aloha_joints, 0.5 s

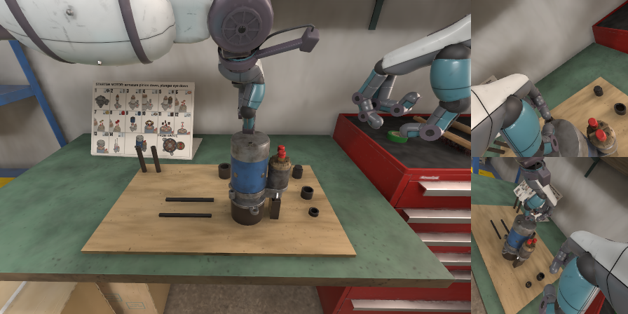R joints 2 109 61 127 106 -66 24, 569 -241 298, 0 0 -100, 85 53 0, 12, tips 24 36 134, 26 81 136, 9 54 93. L joints 152 32 -97 113 78 -81 80, 699 -20 243, 0 1 -100, -100 4 0, 1, tips 24 -43 133, 27 -73 136, 8 -54 93. Torso joints 324. Base. Camera 256 1 436, 86 2 -52, 2 -100 0
[2.650, 0.556, -1.694, 1.970, 1.364, -1.412, 1.398, 0.01, 0.024, -0.043, 0.133, 0.027, -0.073, 0.136, 0.008, -0.054, 0.093, 0.035, 1.910, 1.070, 2.214, 1.844, -1.160, 0.417, 0.10, 0.024, 0.036, 0.134, 0.026, 0.081, 0.136, 0.009, 0.054, 0.093, 0.324, 0.000, 0.000, 0.000]

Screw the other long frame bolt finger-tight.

[2.575, 0.642, -1.626, 1.954, 1.445, -1.202, 0.909, 0.00, 0.024, -0.045, 0.132, 0.027, -0.067, 0.134, 0.008, -0.054, 0.092, 0.035, 1.911, 1.070, 2.214, 1.844, -1.160, 0.417, 0.10, 0.024, 0.035, 0.133, 0.026, 0.081, 0.136, 0.009, 0.054, 0.093, 0.323, 0.000, 0.000, 0.000]
